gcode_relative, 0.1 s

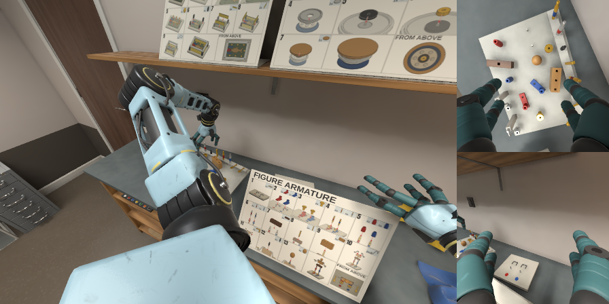R 566 205 337, 26 96 -8, 97 -26 0, 112, tips 19 -66 131, 19 66 131, -19 66 131, -19 -66 131. L 159 731 197, -14 18 -97, 94 32 -7, 89, tips 19 52 131, 19 -53 131, -19 -53 131, -19 53 131. Base. Head 72 38. Camera 79 85 654, 24 75 -62, 95 -30 0

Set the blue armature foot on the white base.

T2 G91 G1 X1.6 Y-4.6 Z-3.8 A-2.1 B0.0 C-7.8 S69.1
T2 M100 (thumb) 0.0 -2.8 0.0
T2 M100 (index) 0.0 2.6 0.0
T2 M100 (middle) 0.0 2.6 0.0
T2 M100 (ring) 0.0 -2.6 0.0
